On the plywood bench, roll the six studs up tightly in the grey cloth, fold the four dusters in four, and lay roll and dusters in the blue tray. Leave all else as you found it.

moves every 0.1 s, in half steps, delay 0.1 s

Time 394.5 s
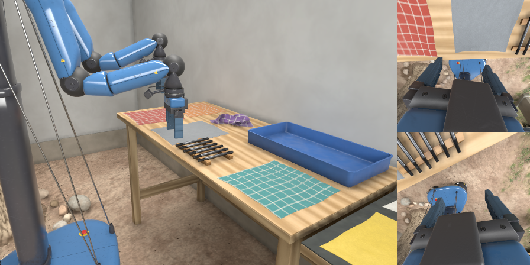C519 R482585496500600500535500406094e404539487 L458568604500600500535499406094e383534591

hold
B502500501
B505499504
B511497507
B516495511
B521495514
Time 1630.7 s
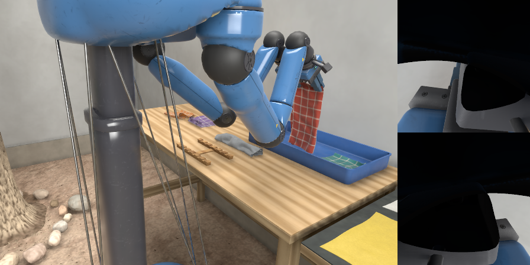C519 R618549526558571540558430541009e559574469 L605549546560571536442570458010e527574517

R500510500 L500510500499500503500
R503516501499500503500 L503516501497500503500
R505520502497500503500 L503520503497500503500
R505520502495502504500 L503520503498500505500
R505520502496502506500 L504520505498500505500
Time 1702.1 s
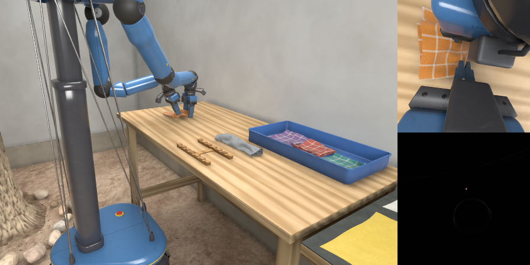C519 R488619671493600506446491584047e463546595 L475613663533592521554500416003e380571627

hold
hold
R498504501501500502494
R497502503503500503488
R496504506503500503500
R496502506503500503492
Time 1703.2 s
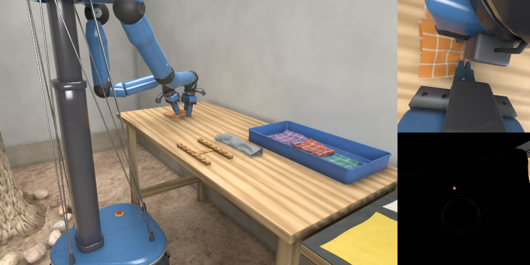C519 R487618673490599511446485583019e463547594 L475613663533592521554500416003e380571627

R497504503503500503496
R497504503
R497504503501500502495
R495502504
R497504503500500500494
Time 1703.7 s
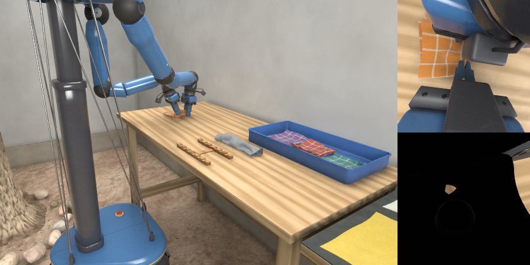C519 R487618674488598513447482583013e463547594 L475613663533592521554500416003e380571627

R495504504500500500494
R495502504500500500494
R495504504500500500495
R499504503500500500495
hold
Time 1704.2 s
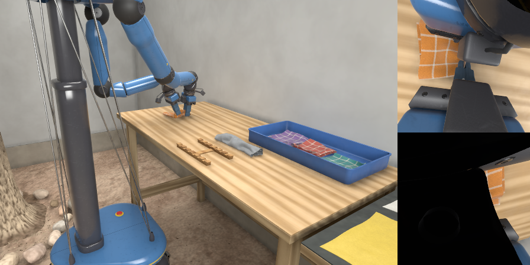C519 R486618675488598514446482583011e463546595 L475613663533592521554500416003e380571627

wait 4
R500496500500502500500 L500496500500502500500
R500490500498504501500 L498490501502504499500
R502484499499508503500 L499484503502506499500
R501478497501508502500 L499480503503508501500
R501476497501508502500 L498478501503508501500
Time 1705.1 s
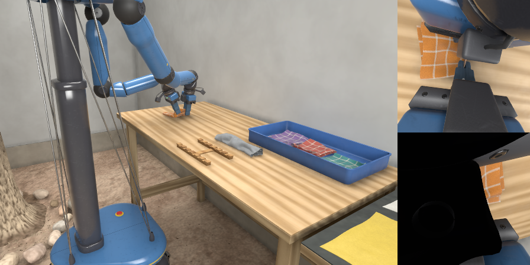C519 R486616675488598514449482584010e463547594 L474612663534592521552501415003e379571627

R501474497501510502500 L496478502503508501500
R504474498502512504500 L497478503503510503500
R504476500502512505500 L498480505506512504500
R504474505504514509500 L500478509509514505500
R505472507507516510500 L499476512510514507500
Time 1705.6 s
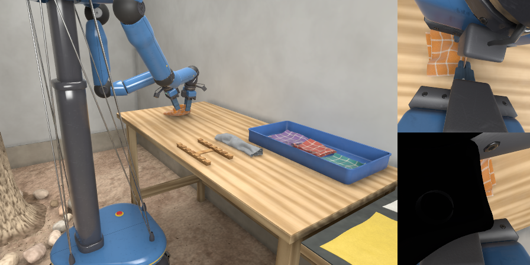C519 R487610675487598517458479589010e463549592 L474606664534592521544505410003e380571628

R507474506508516509500 L499476513510512507500
R505476507508514509500 L499478513511512506500
R502480505508512509500 L499482512511510506500
R504484505507510506500 L498488510509508505500
R503492503503506503500 L500494504
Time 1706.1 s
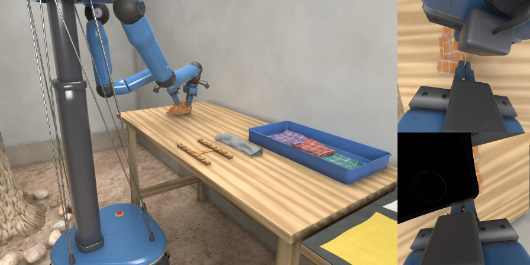C519 R488603677481595526473469591010e464550590 L474600668531591527533516407003e383571628

R501496502 L500498500503502501500
hold
hold
R500498500 L500498500
R507494495501502502500 L504492498501504502500
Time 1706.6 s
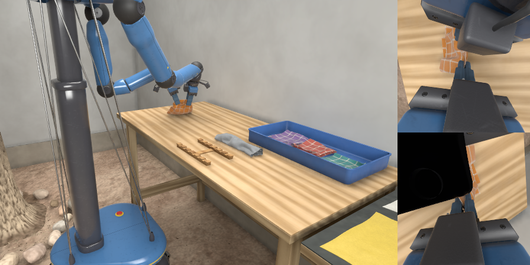C519 R488602677480594528476468592010e465550589 L474599668531591528530519407003e383571629

R514488492499508503500 L508486499501508502500
R519482489500512504500 L514480498503512503500
R526476489500516504500 L521476497505516502500
R530474485501520506500 L525472498505518502500
R532472484502522505500 L525472498505522502500
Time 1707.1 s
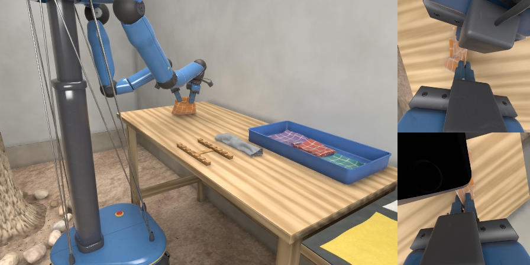C519 R493597675480593530487467594010e466551587 L477594668532591528520522404003e387571630

R534472483502524505500 L528470499505524502500
R534472483501524506500 L529470501506524504500
R534474483501522506500 L530472500506522504500
R533476486502522504500 L530476500505522502500
R533478486502522504500 L530478500505520502500
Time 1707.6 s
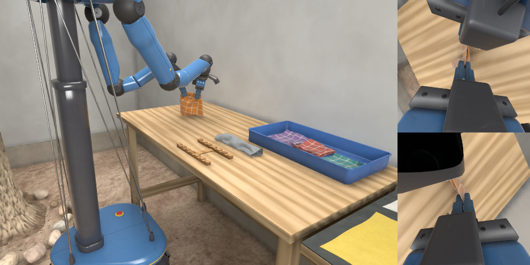C519 R502590670482591536510465593007e470552584 L486586668535590525498528404003e396569632

R534478487502522504500 L531478502505520502500
R536480487503522503500 L534478503505522502500
R536480487503522503500 L535478504507522501500
R538480488503522503500 L537480504507520501500
R539480489503522503500 L538480503507520501500
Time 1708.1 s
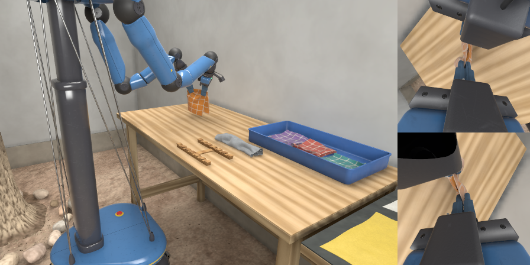C519 R512584666487590542531463588007e472553581 L495580668539589523479533408003e405567635

R539482489505522502500 L539480505507522501500
R539482489504524500500 L540482507507522501500
R537484490503522501500 L540484507507520501500
R535486491503522501500 L540484507507520501500
R534488494502520499500 L540486507504520500500
